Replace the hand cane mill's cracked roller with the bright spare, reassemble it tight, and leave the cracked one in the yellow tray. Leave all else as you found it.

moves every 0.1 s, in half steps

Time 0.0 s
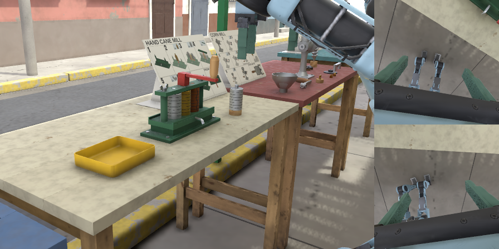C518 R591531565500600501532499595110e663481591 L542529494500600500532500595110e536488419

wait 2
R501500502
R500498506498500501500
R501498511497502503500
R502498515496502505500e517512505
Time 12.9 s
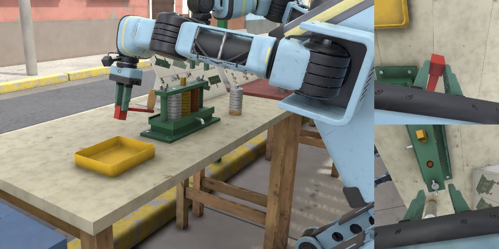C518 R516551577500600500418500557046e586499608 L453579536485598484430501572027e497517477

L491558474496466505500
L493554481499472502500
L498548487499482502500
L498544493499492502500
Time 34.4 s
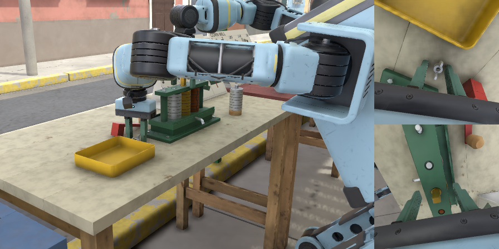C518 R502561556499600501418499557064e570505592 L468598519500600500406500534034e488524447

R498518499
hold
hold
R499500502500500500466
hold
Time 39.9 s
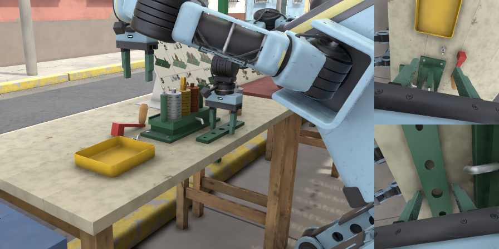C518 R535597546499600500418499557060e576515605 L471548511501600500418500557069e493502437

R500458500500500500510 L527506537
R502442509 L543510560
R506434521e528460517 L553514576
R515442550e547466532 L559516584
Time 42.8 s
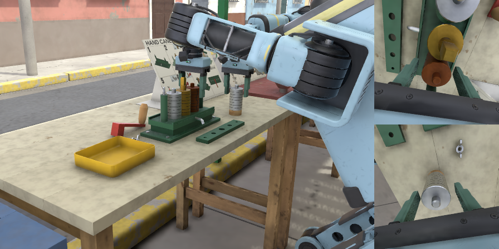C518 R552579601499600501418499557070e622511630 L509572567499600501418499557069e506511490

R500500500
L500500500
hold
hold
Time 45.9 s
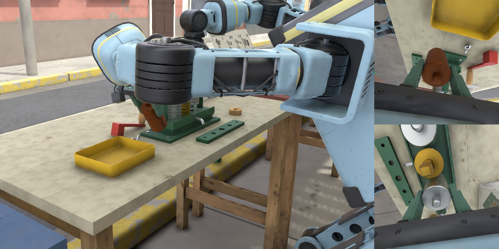C518 R510565567500600501418499557049e578504602 L479569499532582548416501555049e497525404

L423504448520498489500
L429506452517498490500
L444504463513498491500
L463500477510500495500
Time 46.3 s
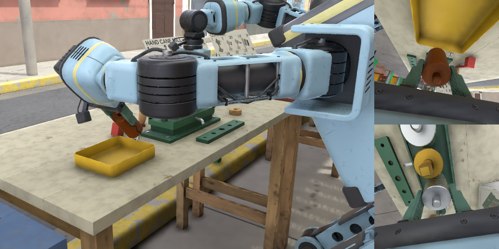C518 R510565567499600501418499557049e578503602 L464572488537572558416501554049e498529402

L484496489505500497500
hold
hold
hold
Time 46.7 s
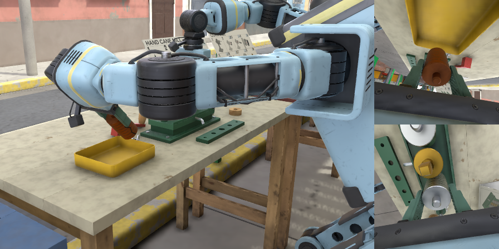C518 R510565568499600501418499557049e578503602 L461572487538571559416500554049e498530403

L502496501502500499500
hold
R502494499
L501494498
hold
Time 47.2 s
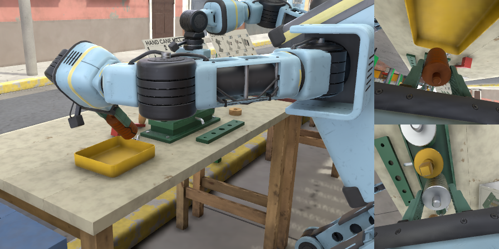C518 R510565567499600501418499557049e578503602 L461572487538571559416500554049e498530403

hold
R502502499 L501510498
R503510497 L502528499
R502516499 L502538501
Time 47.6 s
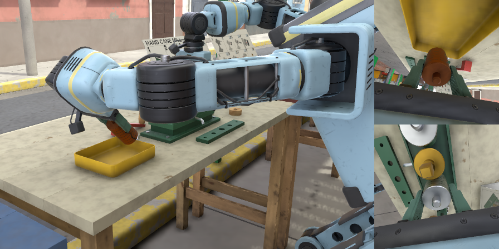C518 R510568567499600501418499557049e578504603 L462577487538571559416500554049e498531403

R502514501 L500538500
R502512501 L499536496
R502510499 L496530491
R502504499 L492522485e497502503
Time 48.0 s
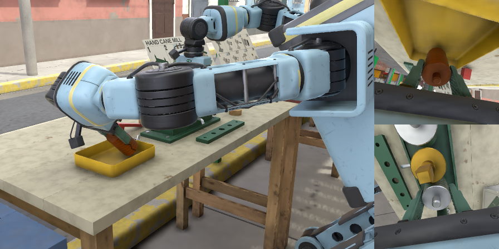C518 R510571567499600502418498557049e578506603 L461584486539570560416500554049e498535403

L488524478500500500500
R501496498501500498500 L488528476
L488532476
L489534480
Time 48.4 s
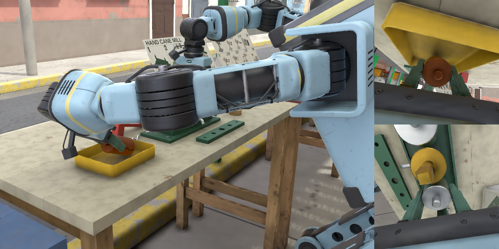C518 R510571567500600502418498557049e577507603 L458588482539569561416500554048e498535403

L492534483
L494534486
L497532489
L500520494
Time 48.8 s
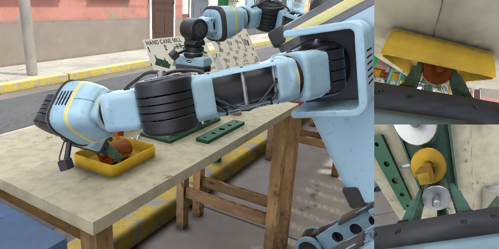C518 R510571567500600502418499557049e577507603 L456593479539569561416500554049e498538404

hold
hold
R500500500500500500517 L502510499496500501517
hold
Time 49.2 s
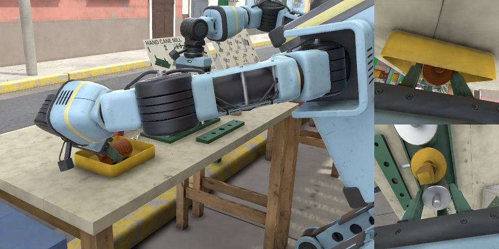C518 R510571567499600502418498557057e577507603 L457594479539570560416500554060e498538404

L502508501
hold
hold
hold
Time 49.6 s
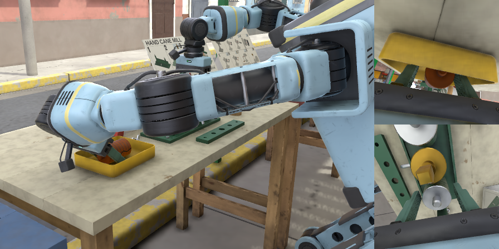C518 R510571567499600502418498557066e577507603 L457595479538571559416501554066e497538404

hold
hold
R500502500
hold
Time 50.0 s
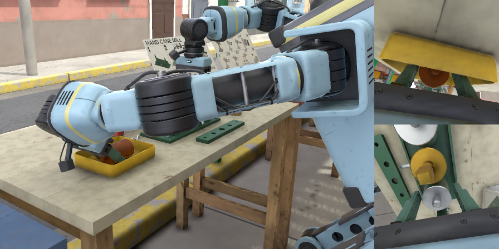C518 R510571567499600502418498557066e577507603 L457595479538571559416501554066e498538404

hold
hold
hold
hold
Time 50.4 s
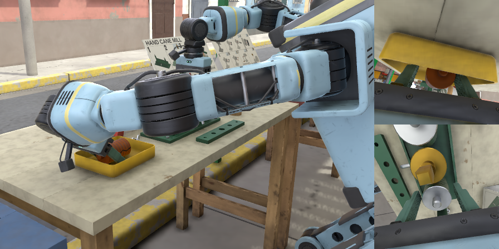C518 R510572567499600502418498557066e577507603 L457595479538571559416501554066e497538404

R499500502
hold
hold
hold
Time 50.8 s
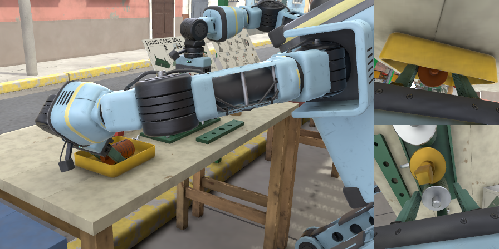C518 R510572567499600502418498557066e577507603 L457595479538571559416501554066e497538404

hold
hold
hold
hold
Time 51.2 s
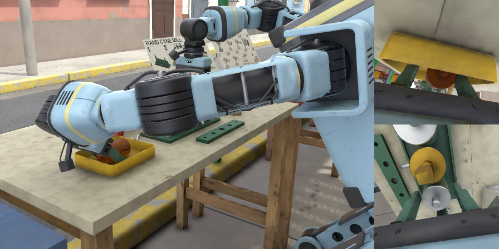C518 R510572567499600502418498557066e577507603 L457595479538571559416501554066e497538404

hold
hold
hold
hold
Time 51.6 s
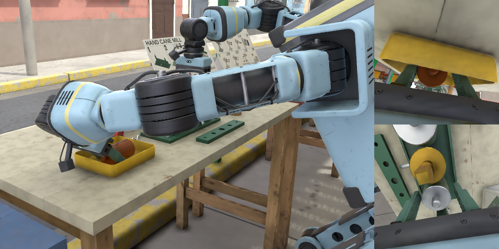C518 R510572567499600502418498557066e577507603 L457595479538571559416501554066e497538404

R500478500 L497478495
R501454498e504476495 L494454492
R506434493e507462492 L491432487
R515428486e512460493 L489422486500500500480
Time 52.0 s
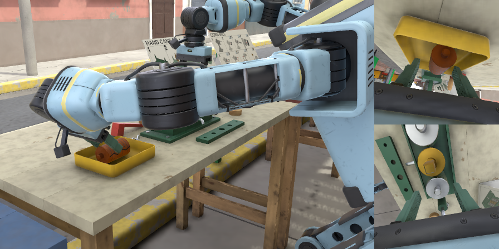C518 R511561566499600502418498557066e578502602 L455583477538571560416500554066e498534403

R540446464498500499500e518464501 L493424494497500503500
R562476443e524472509 L498438508492500506500
R568506439e518484509 L506472535482498511500
R562534445e508498507 L517508557475496515500
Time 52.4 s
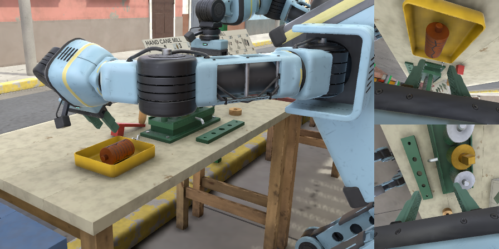C518 R524558555499600502418498557066e583496603 L456574482533579553415500553046e498529403

R548564458e496516505 L519524570470496518500
R534588470e488534507 L521528571469496520500
R526594474496500499500e486538506 L520526573469496520500
R526592476e484534499 L522526573470496518500
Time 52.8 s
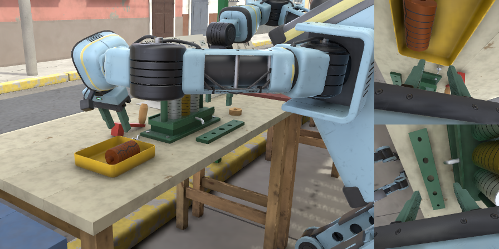C518 R532577548500600500418500557066e581502604 L460580498519593533413500550046e493525413

R520570483e484532497 L523526571468496518500
R514544487e490522499 L522526569468496518500
R506522493 L520526568470496518500
L519526562472496517500
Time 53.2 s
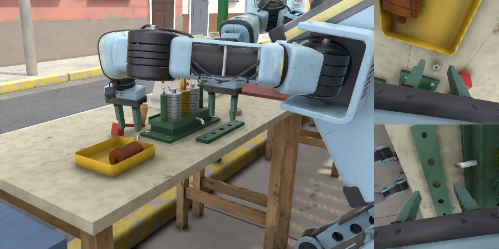C518 R534585546500600500418500557066e578506604 L465586513506599510412500547046e489522433

L515520548477496514500
R500500500 L509512532485498510500
L504506514493500504500
L503500505
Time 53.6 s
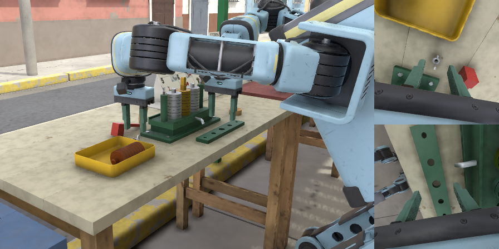C518 R534585546500600500418500557066e578506604 L467588519500600500411500546046e489521446

L500500500
hold
R500502500
R501516502
R501532502
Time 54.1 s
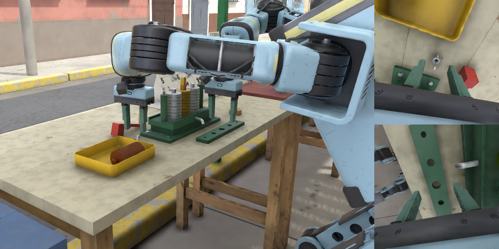C518 R534588546500600500418500557066e578507604 L467588519500600500411500546046e489521446

R501538502502500501500
R502538501
R502534501
R500530500
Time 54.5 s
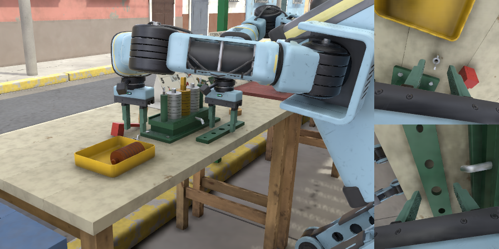C518 R535596546500600501418499557066e576512604 L467588519500600500411500546046e489521446

R498516499
R500506500
hold
R500500500501500498464
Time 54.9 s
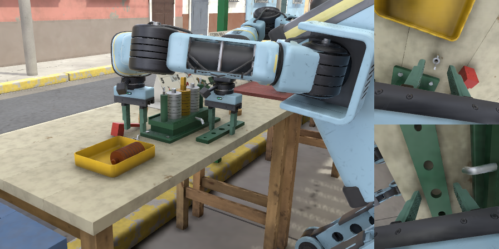C518 R535597546500600501418499557066e576513604 L467588519500600500411500546046e489521446

hold
hold
hold
R500500500
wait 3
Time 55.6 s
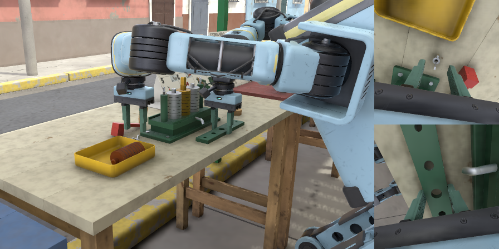C518 R535597546500600501418500557044e576514603 L467588519500600500411500546046e489521446

R500480500e506482502
R500458500e508472500
R496438501499500502500e512466501
R493424502e516460503
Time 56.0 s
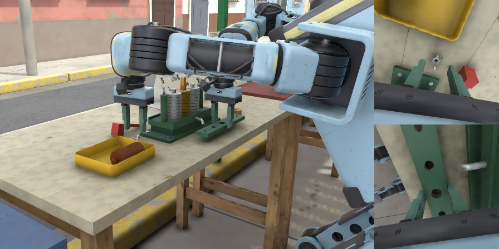C518 R534590546500600501418500557044e577509604 L467588519500600500411500546046e489521446

R484412506e516458501
R475404507e514458496
R472400509e511458491
R471398508e510460488
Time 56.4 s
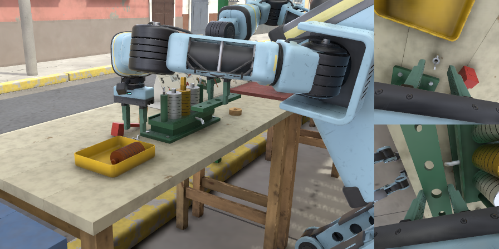C518 R530570548500600501418500557044e580500603 L466588519500600500411500546046e489521446

R471398508e508460486
R468402509e505464483
R451424517e492478477
R433452522e477496470
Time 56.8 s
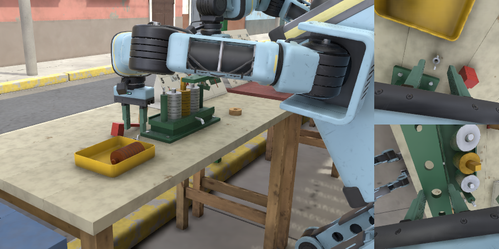C518 R522551551500600501418499557044e581493599 L467588519500600500411500546046e489521446

R419482526e465510465
R417504526e459522463
R435512523e465522469
R456510514
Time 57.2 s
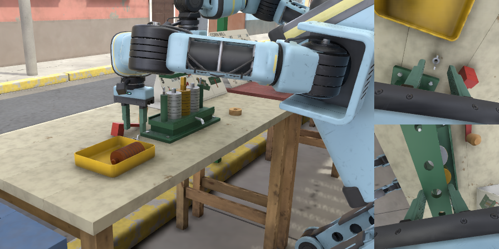C518 R505550556500600501418500557044e573497592 L466588519500600500411500546046e489521446

R479502506
hold
hold
hold
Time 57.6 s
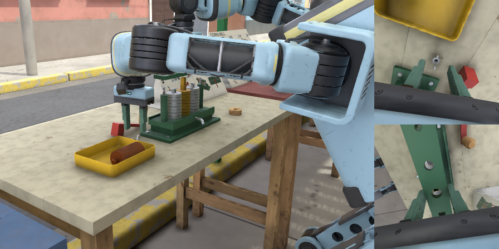C518 R502551557500600501418499557044e571498590 L466588519500600500411500546046e489521446

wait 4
R504502499
R505508497502500501500
R502512499
R502512499
